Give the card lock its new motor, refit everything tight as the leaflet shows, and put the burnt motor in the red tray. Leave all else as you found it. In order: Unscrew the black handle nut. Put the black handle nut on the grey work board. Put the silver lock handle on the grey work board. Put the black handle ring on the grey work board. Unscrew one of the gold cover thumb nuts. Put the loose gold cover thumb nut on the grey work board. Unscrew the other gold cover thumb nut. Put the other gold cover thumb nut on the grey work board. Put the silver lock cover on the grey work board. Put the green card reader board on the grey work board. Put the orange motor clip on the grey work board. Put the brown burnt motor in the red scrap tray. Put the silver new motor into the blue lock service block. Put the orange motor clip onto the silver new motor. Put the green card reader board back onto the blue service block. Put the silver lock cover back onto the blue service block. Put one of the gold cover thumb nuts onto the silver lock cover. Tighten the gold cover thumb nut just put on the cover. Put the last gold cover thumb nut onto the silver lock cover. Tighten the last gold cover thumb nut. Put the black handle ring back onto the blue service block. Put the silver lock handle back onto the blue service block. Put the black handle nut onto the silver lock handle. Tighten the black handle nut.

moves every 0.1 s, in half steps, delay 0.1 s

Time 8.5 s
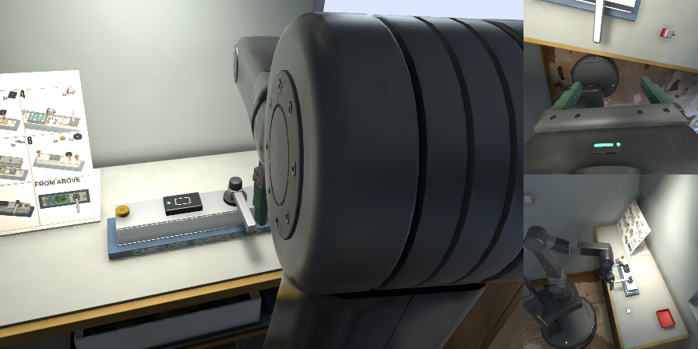C535 R516606372500600500584500554110e511524283

hold
B499495495
B497483482
B495468465
B493455452
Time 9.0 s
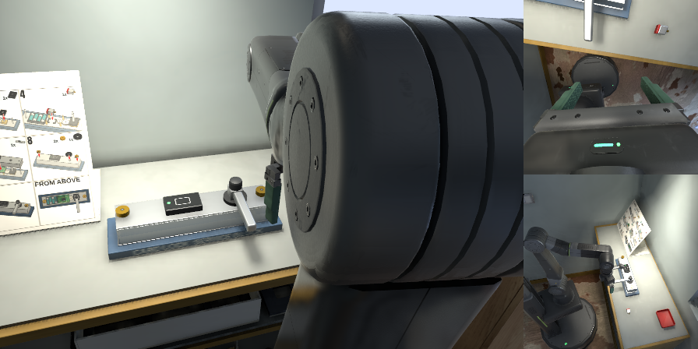C535 R524606373500600500586500551110e514524284

B491448445
B490448444
B491454449
B493464460
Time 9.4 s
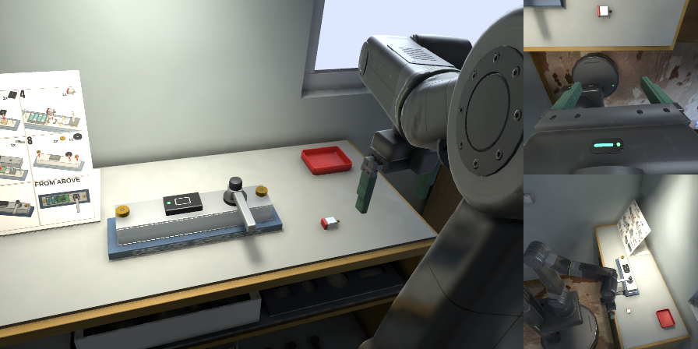C535 R563606379500600500593500536110e537524292

B496478476
hold
hold
hold
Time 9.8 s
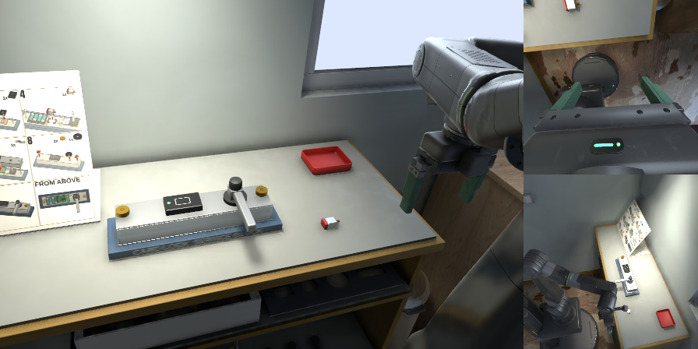C535 R577606379500600500595500530110e548524294

R502500500
hold
hold
hold
R483498504500514500460
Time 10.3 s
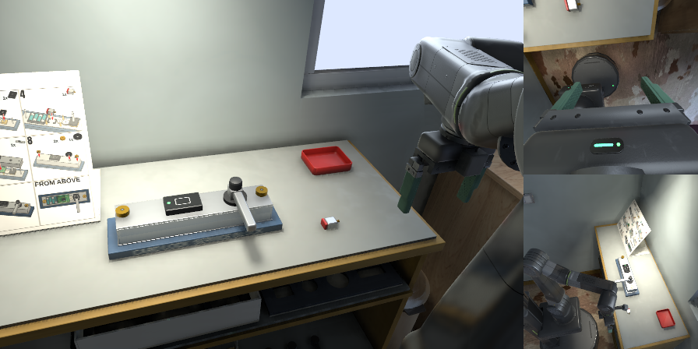C535 R576606379500600500595500530110e548524295

R465498513500532500460
R441500522500552500460
R423502530500570500500
R406502535500586500460
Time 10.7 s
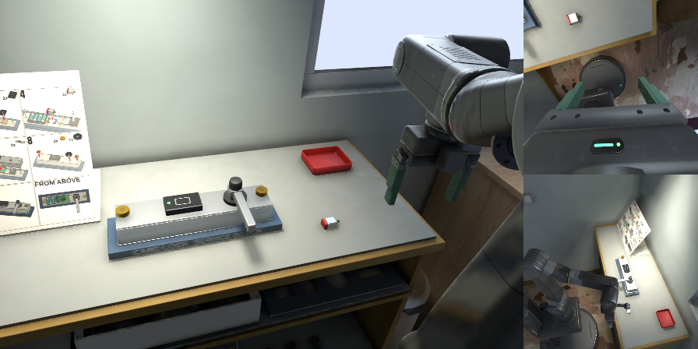C535 R569606382500600500600500507089e548524295

R396502538502596502472
R389502541502600502500
R389504541500602502500
R389504541500602502500
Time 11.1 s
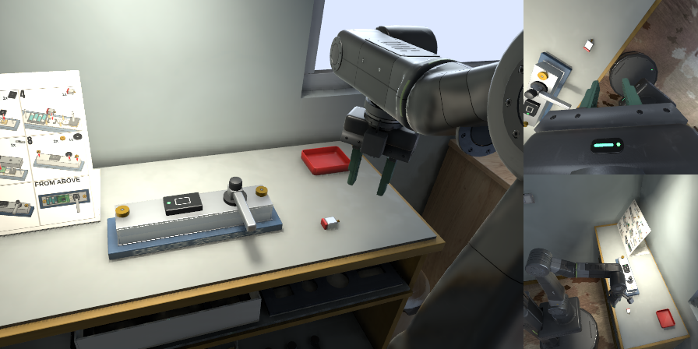C535 R547606390501600500581500441042e547524301

R391504541502602500500
R391504541502600500500
R389506541502600502500
R393506541502600502500
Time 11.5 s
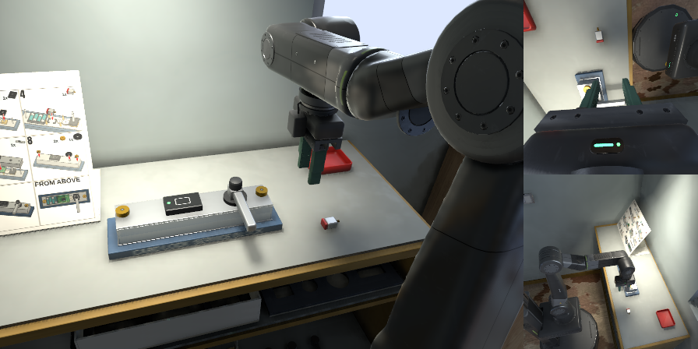C535 R523607400501600500516500401042e541525312

R400506538500594502500
R416506532500578502500
R435506524502560502500
R456504516502540502500
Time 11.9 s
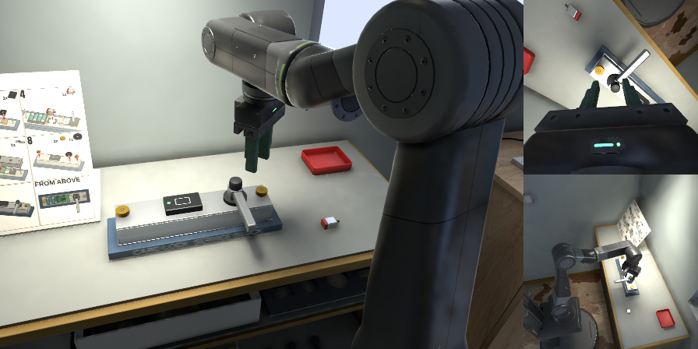C535 R501609408501600499450500414042e531529324

R475504508500524502500
R490502503500512500500
hold
hold
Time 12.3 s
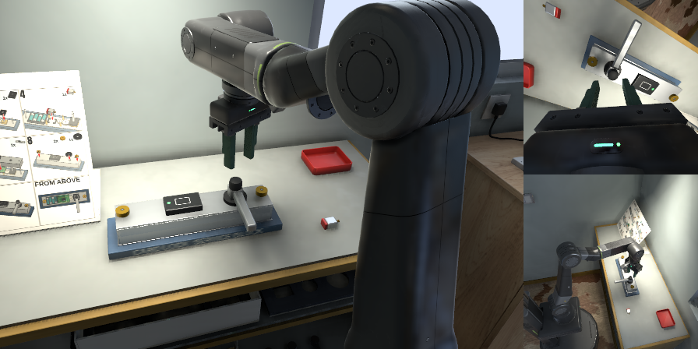C535 R494610410500600499432500427042e528530327

hold
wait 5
R502498496
hold
R502498498
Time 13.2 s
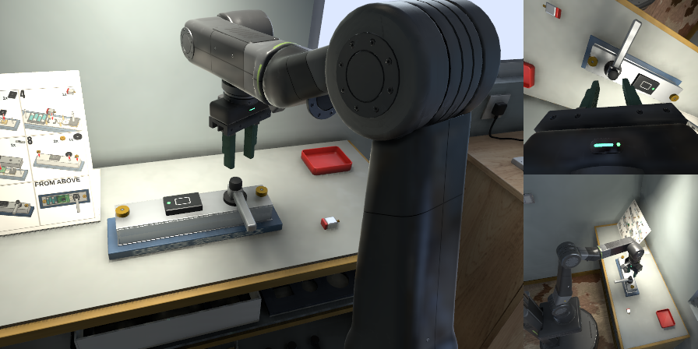C535 R494610410500600500432500427042e528530327

hold
hold
R498516496500500500496
R495536493
R495548493
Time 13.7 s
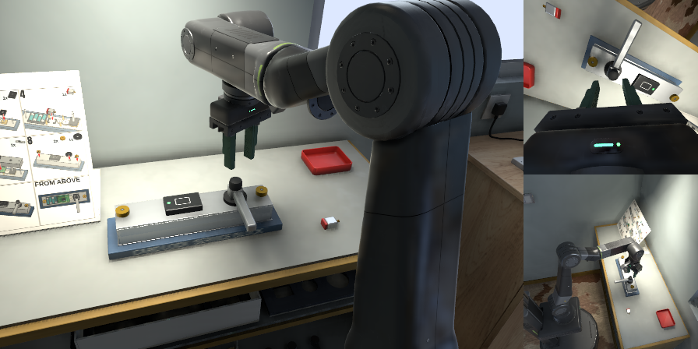C535 R494611410500600500432500427042e528530327

R496550496502500502500
R498542498
R502528498
R502514498
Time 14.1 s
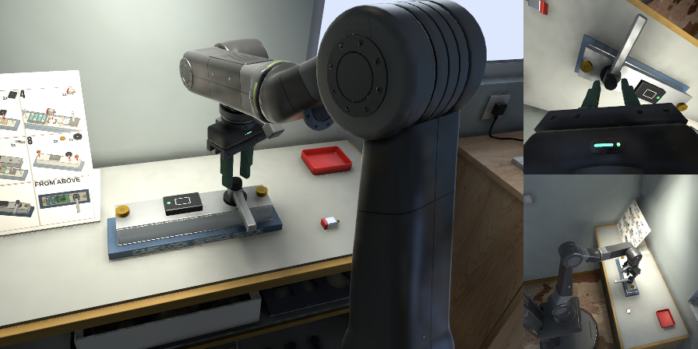C535 R493622409500600500432500427038e526531329

hold
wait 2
R500498498500500500462
hold
hold
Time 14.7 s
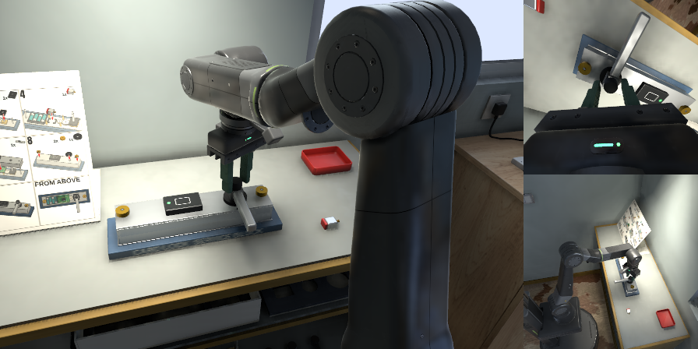C535 R493624409500600500432500427038e526532329

hold
hold
hold
R502498498500474500500
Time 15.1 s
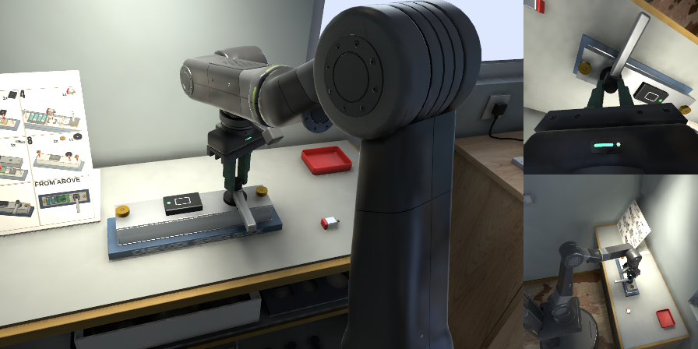C535 R493624409500600500432500427024e526532329

R502498498500428500500
R502498498500394500500
R500498498500384500500
R500498498500384500500
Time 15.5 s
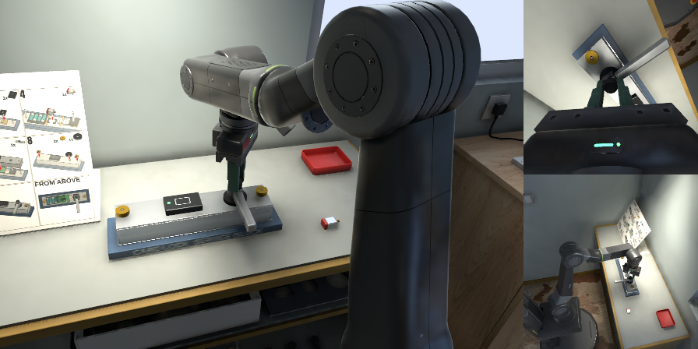C535 R493624409500600500484500401024e526532329

R500498498500384500500
R500498498500382500500
R500498496500382500500
R500498496500384500500
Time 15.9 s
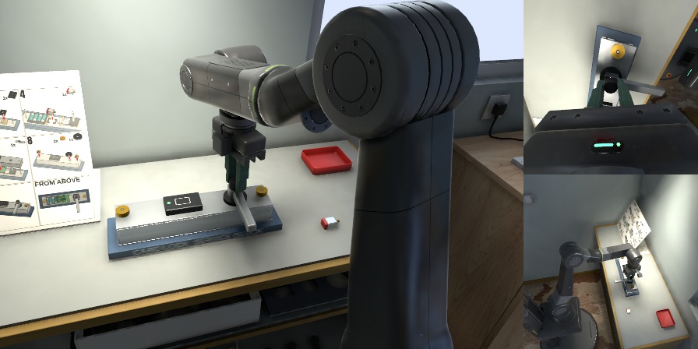C535 R493624410500600500567500426024e526532330

R502498496500384500500
R502498496500384500500
R502498496500384500500
R502498496500384500500
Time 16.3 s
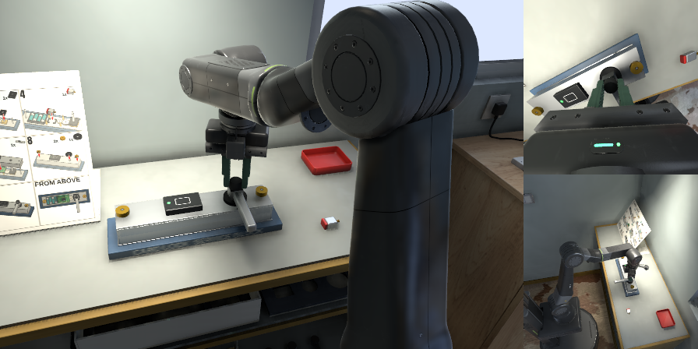C535 R493624410500600500600500505024e526532330

R502498496500384500500
R502498496500382500500
R502498496500382500500
R504498496500384500500
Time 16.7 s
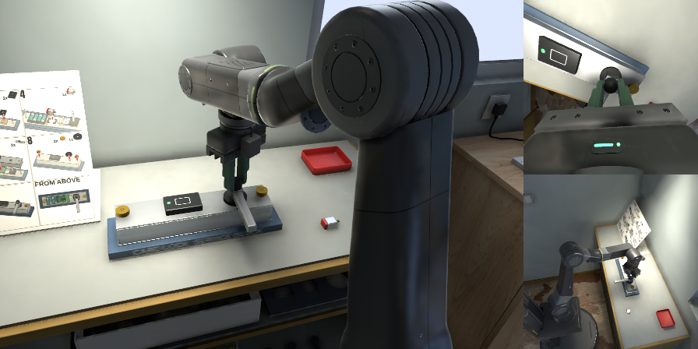C535 R493624410500600500558500581024e526532330

R504498496500384500500
R504498496500384500500
R504498496500384500500
R504498498500384500500
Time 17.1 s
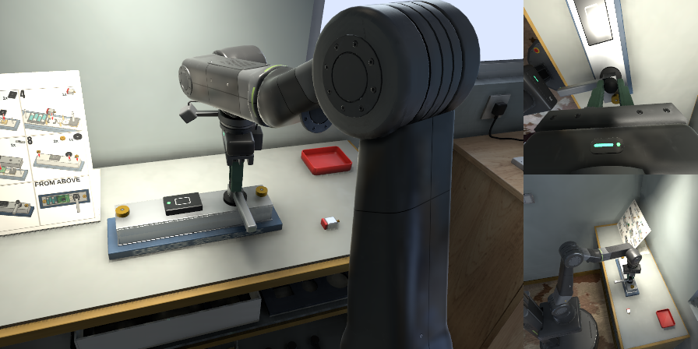C535 R493624409500600500463500593024e526532329

R504498498500384500500
R504498498500384500500
R504498498500384500500
R504498498500384500500
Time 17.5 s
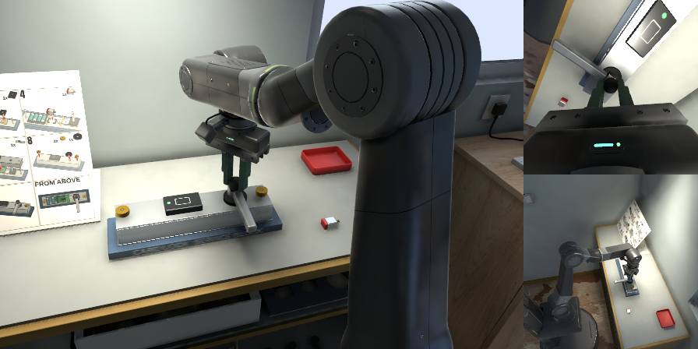C535 R493624409500600500405500530024e526532329

R502498498500382500500
R502498498500410500500
R502498498500458500500
hold
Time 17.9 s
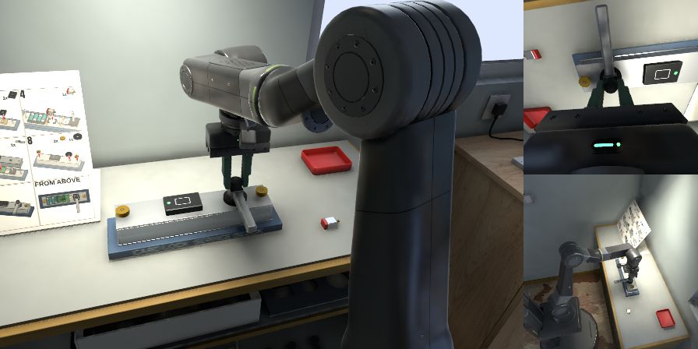C535 R493624409500600500405500469024e526532329

hold
R502498498500500500511
hold
hold
hold
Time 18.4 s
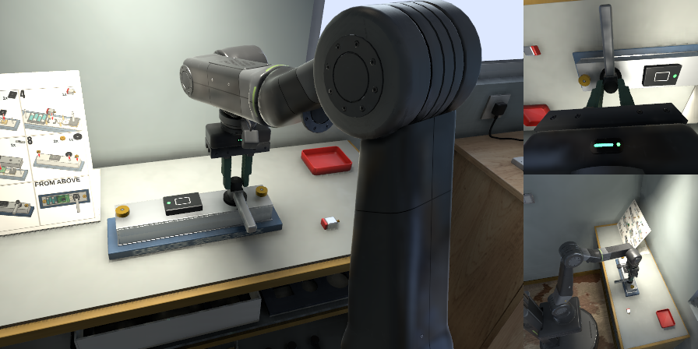C535 R493624409500600500405500468035e526532329

R502498500500508500500
R500498500500550500500
R500500498500594500500
R502500496500612500500
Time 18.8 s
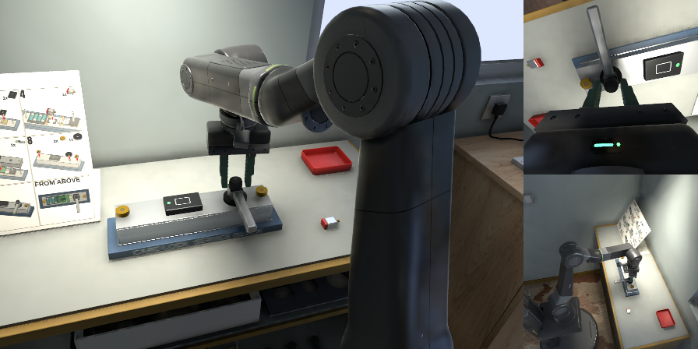C535 R493624410500600500400500494035e526532329

R502498498500616500500
R500498498500616500500
R500498498500616500500
R502498498500616500500
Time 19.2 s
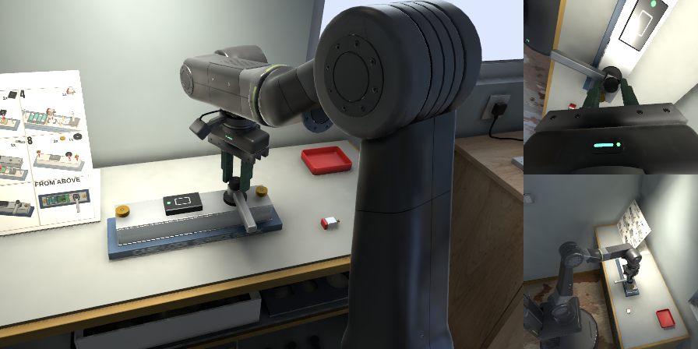C535 R493624409500600500432500573035e526532329

R502498498500616500500
R500498498500616500500
R500498498500616500500
R502500498500616500500
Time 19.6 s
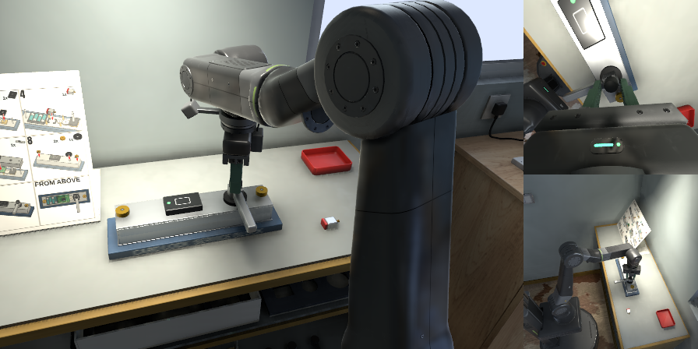C535 R493624409500600500514500599035e526531329

R502500498500616500500
R500498498500618500500
R500498498500618500500
R502498498500616500500
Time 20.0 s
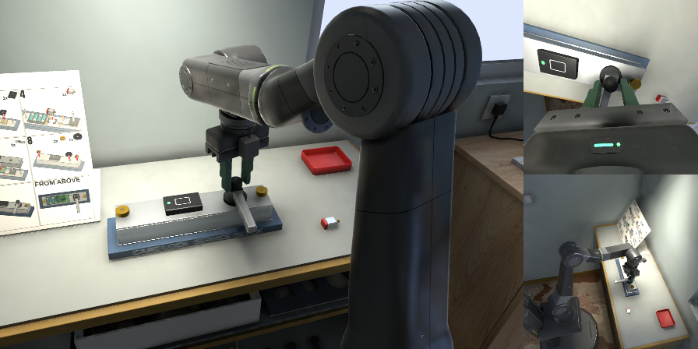C535 R493624409500600500586500551035e526531329

R502498498500616500500
R500498498500616500500
R500500498500616502500
R502500498500616502500
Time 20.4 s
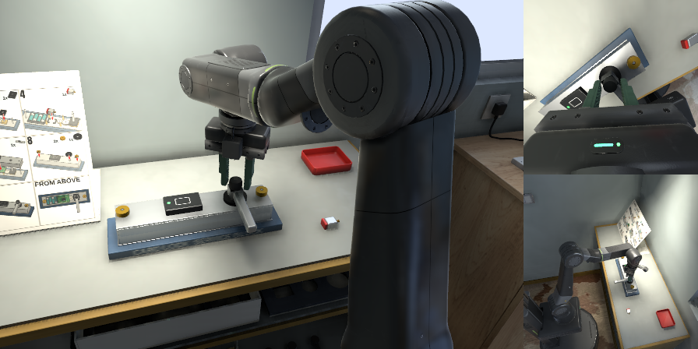C535 R493624409500600500594500466035e526532329

R502498498500616500500
R500498498500616500500
R500498498500616500500
R502498498500616500500
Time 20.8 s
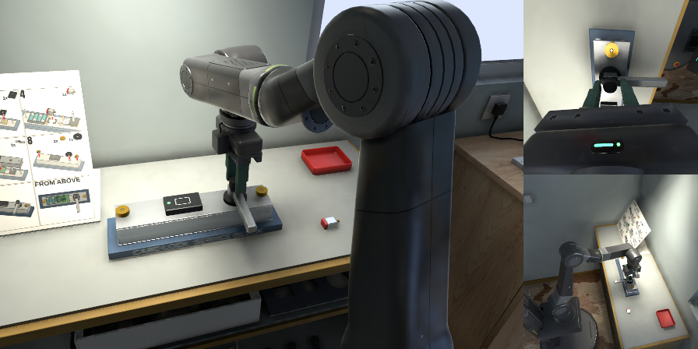C535 R493624409500600500532500405035e526532329

R502498498500616500500
R502498498500616500500
R500498498500608500500
R500500498502568500500
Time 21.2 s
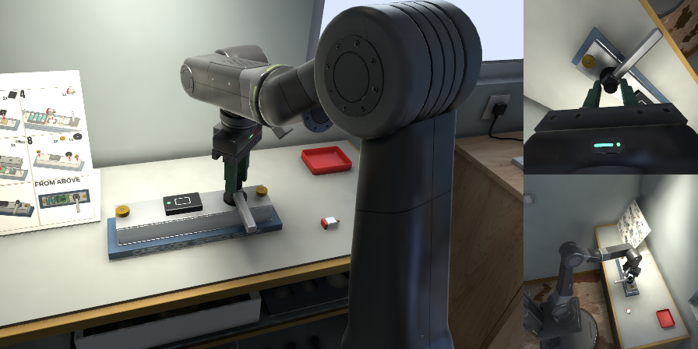C535 R493624409500600499440499420035e526532329

R502500498502524500500
R502498498
hold
R500498500500498500465
hold
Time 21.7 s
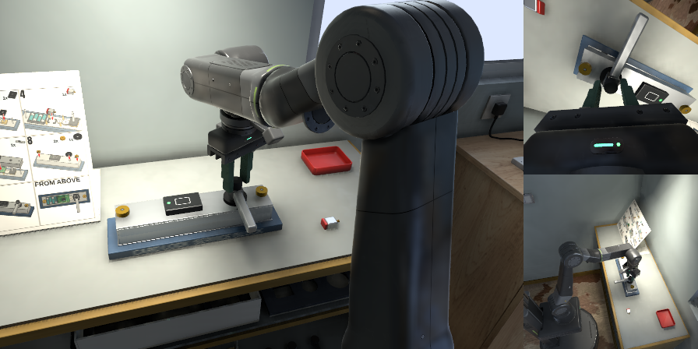C535 R493624409500600500431500427035e526531329

R500500498500500500500
hold
R502498498500492500500
R502498498500450500500
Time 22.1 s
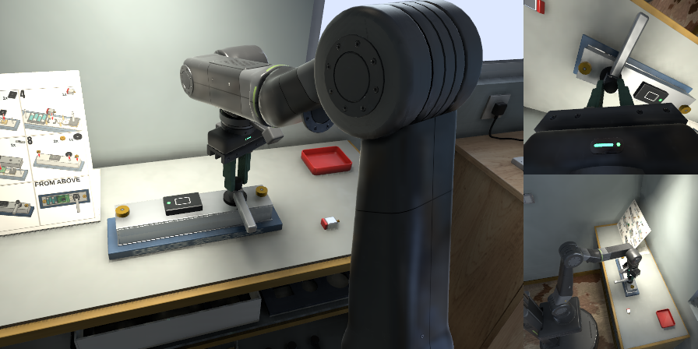C535 R493624409500600500432500427024e526531329

R502498498500408500500
R502498498500388500500
R502498498500384500500
R500498496500384500500
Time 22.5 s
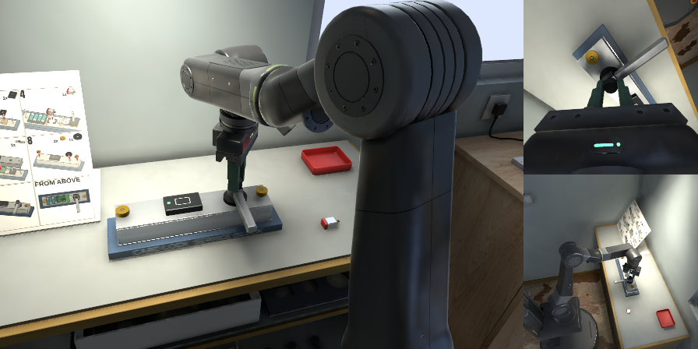C535 R493624409500600500484500401024e526531329

R500498496500384500500
R502498496500382500500
R502498496500382500500
R502498496500384500500
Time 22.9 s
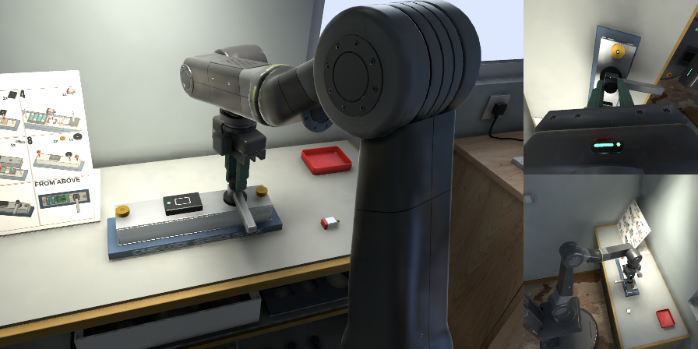C535 R493624410500600500567500426024e526532329

R503498494500384500500
R503498494500384500500
R503498494500384500500
R503498494500384500500
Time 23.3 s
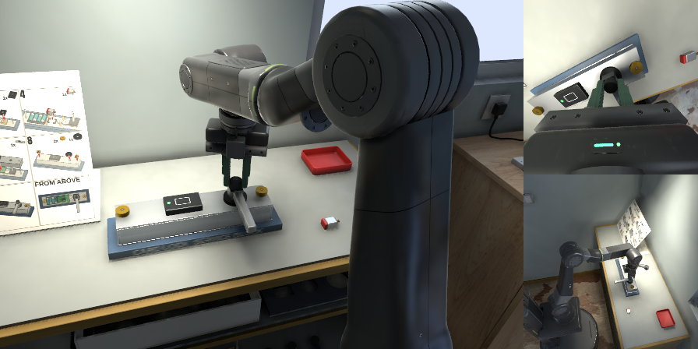C535 R493624410500600500600500505024e526532329

R505498494500382500500
R505498494500382500500
R505498494500384500500
R504498496500384498500
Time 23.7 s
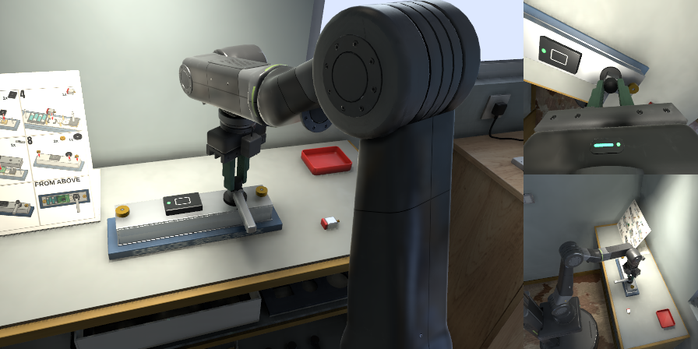C535 R493624410500600500558500581024e526531329

R504498496500384498500
R504498496500384498500
R504498496500384498500
R504498496500384498500
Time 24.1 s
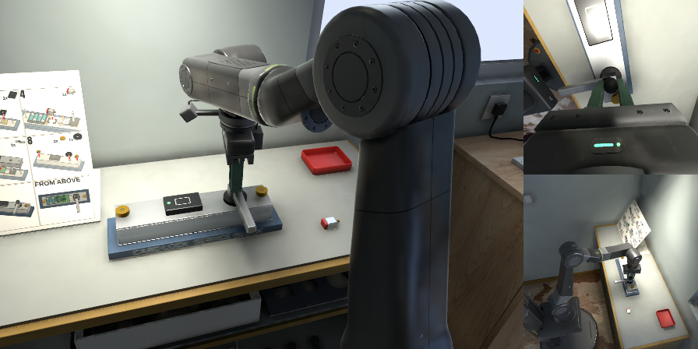C535 R493624409500600500474500597024e526531329

R504498496500384500500
R504498498500382500500
R504498498500382500500
R504498498502384500500
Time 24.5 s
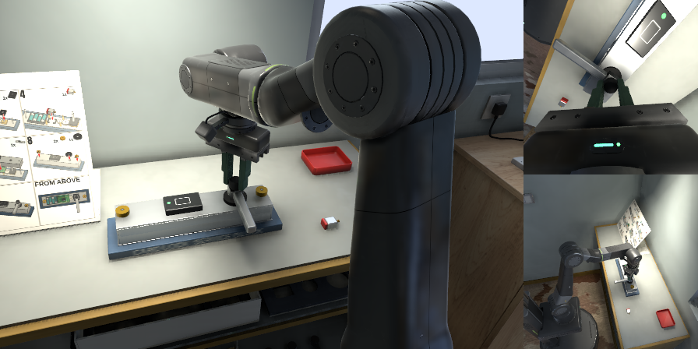C535 R493623409500600500408500540024e526532329

R504498498502392500500
R502498498500434500500
R502498498500478500500
R502498498500496500500
